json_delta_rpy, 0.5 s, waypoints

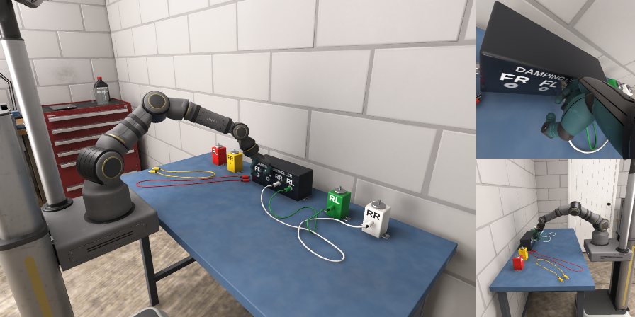R 609 -123 66, -8 10 -99, 74 -66 -13, 11, tips 14 23 90, 14 56 91, 5 37 62. Base. Camera -122 -855 526, 60 72 -34, 76 -65 -2

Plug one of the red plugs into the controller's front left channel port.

{"arm": {"position": {"x": 10.0, "y": 39.0, "z": 0.7}, "rotation": {"roll": -11.7, "pitch": 4.9, "yaw": 37.1}, "thumb": {"thumb_x": 0.1, "thumb_y": -0.9, "thumb_z": -0.6}, "index": {"index_x": -0.3, "index_y": 2.1, "index_z": 1.0}, "middle": {"middle_x": -0.3, "middle_y": 0.4, "middle_z": -0.8}}, "base": {"forward": -0.4, "left": -0.1, "turn_left": 0.0}}
